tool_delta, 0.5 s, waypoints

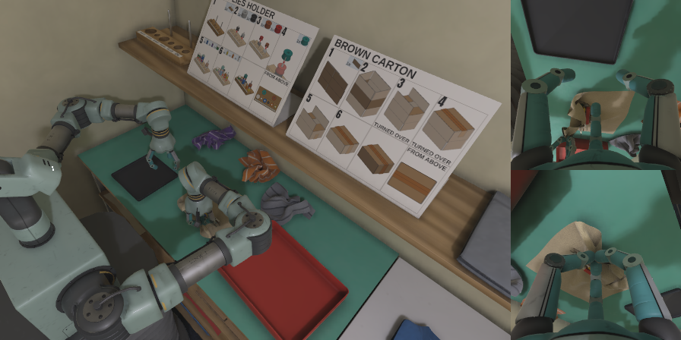R -130 971 684, 5 100 2, -90 3 43, 0, tips 0 -9 142, 7 2 142, -6 4 141. L -292 924 922, 0 100 0, 7 0 100, 70, tips 0 42 147, 37 -21 147, -37 -21 146. Base. Camera 1043, 4 71 70, 100 -6 0

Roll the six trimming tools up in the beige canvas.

R486476495494514500525t500523484i470485473m528484474 L500500500500500500501t500500500i500500500m499500500 B500500500
